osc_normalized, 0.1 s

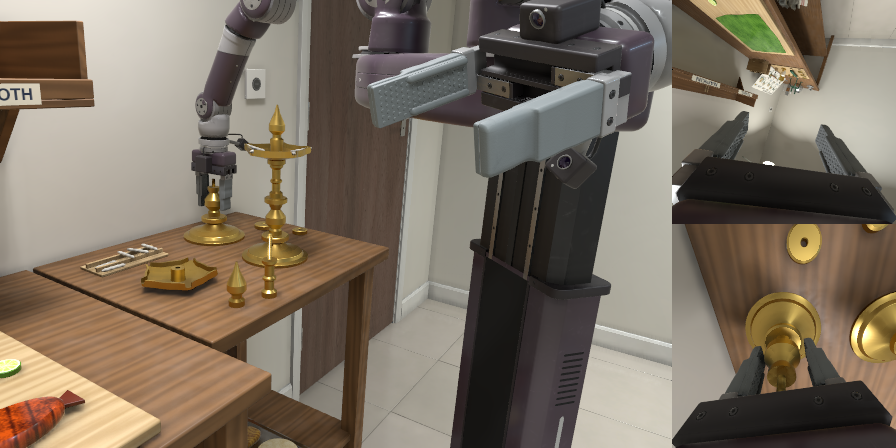R 332 -545 85, 1 0 -100, -70 71 -1, 55. L 293 428 376, 94 13 -31, -18 98 -13, 94. Base. Camera 447 713 403, -31 -91 -28, -95 30 5

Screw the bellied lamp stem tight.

[-0.003, 0.001, 0.001, -0.006, 0.004, 0.295, -0.17, 0.000, 0.000, 0.000, 0.000, 0.000, 0.000, -1.00, 0.000, 0.000, 0.000]
